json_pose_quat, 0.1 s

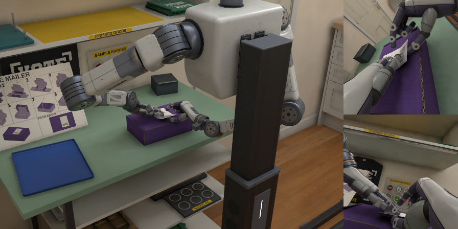R 391 -8 923, 80 44 -41, 53 -18 83, 14, tips 14 25 124, 15 63 125, 6 44 74, -10 42 63, -22 40 58. L 424 84 868, 5 -9 -99, -34 93 -10, 30, tips 55 -104 74, 27 -143 97, 4 -155 99, -18 -144 97, -40 -121 88. Base. Camera -900 934 1766, 71 -53 -47, -59 -80 0
{"right": {"position": [0.391, -0.008, 0.923], "rotation": [0.171, 0.568, 0.618, 0.516], "gripper": 0.014, "thumb": [0.014, 0.025, 0.124], "index": [0.015, 0.063, 0.125], "middle": [0.006, 0.044, 0.074], "ring": [-0.010, 0.042, 0.063], "little": [-0.022, 0.040, 0.058]}, "left": {"position": [0.424, 0.084, 0.868], "rotation": [0.015, -0.175, 0.983, -0.049], "gripper": 0.030, "thumb": [0.055, -0.104, 0.074], "index": [0.027, -0.143, 0.097], "middle": [0.004, -0.155, 0.099], "ring": [-0.018, -0.144, 0.097], "little": [-0.040, -0.121, 0.088]}, "base": [0.000, 0.000, 0.000]}

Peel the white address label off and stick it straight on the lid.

{"right": {"position": [0.385, -0.007, 0.921], "rotation": [0.169, 0.569, 0.620, 0.514], "gripper": 0.015, "thumb": [0.018, 0.024, 0.125], "ring": [-0.010, 0.042, 0.064], "little": [-0.022, 0.039, 0.059]}, "left": {"position": [0.420, 0.091, 0.857], "rotation": [0.003, -0.174, 0.985, -0.014], "gripper": 0.015, "thumb": [0.056, -0.104, 0.074], "index": [0.027, -0.138, 0.102], "middle": [0.004, -0.142, 0.113], "ring": [-0.018, -0.139, 0.104], "little": [-0.040, -0.123, 0.085]}}
